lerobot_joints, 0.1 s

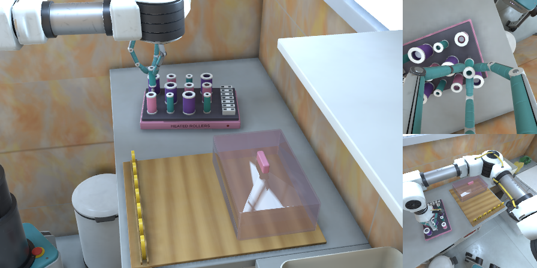R joints 95 50 -96 99 -89 86 142, 510 -186 974, 0 0 -100, 5 100 0, 16, tips 0 -16 199, 12 6 199, -12 6 199. Torso joints 387. Base. Camera -328 -1226 1678, 58 57 -58, 71 -71 0
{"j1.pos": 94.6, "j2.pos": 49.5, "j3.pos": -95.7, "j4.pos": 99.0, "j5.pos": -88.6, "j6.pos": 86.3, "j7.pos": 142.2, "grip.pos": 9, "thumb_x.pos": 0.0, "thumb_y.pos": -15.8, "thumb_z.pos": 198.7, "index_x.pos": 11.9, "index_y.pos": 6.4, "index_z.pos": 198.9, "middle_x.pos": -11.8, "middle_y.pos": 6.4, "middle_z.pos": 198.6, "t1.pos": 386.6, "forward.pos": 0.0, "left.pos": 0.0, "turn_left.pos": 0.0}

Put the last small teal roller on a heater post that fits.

{"j1.pos": 93.7, "j2.pos": 49.6, "j3.pos": -96.1, "j4.pos": 99.3, "j5.pos": -89.4, "j6.pos": 85.4, "j7.pos": 142.4, "grip.pos": 1, "thumb_x.pos": 0.0, "thumb_y.pos": -5.5, "thumb_z.pos": 195.4, "index_x.pos": 1.6, "index_y.pos": -2.4, "index_z.pos": 194.8, "middle_x.pos": -0.7, "middle_y.pos": -1.3, "middle_z.pos": 193.7, "t1.pos": 386.6, "forward.pos": 0.1, "left.pos": 0.0, "turn_left.pos": 0.0}
